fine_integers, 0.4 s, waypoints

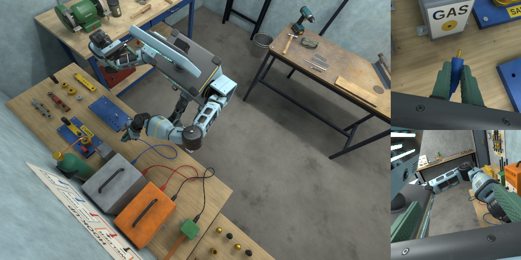R 343 -169 442, 1 100 -7, 100 -1 -7, 110. L 580 -37 84, 57 -31 -76, -49 -87 -1, 16. Base. Camera 728 520 1174, -39 -23 -89, -64 76 9
34268,-16878,44164,-12991,-12027,-11299,11000,58044,-3725,8397,27149,-7106,10045,1567,0,0,0

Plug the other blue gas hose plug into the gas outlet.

34253,-16871,44165,-12993,-12031,-11306,11000,57860,-5267,8376,28868,-2962,10537,39,-7,-2,-1
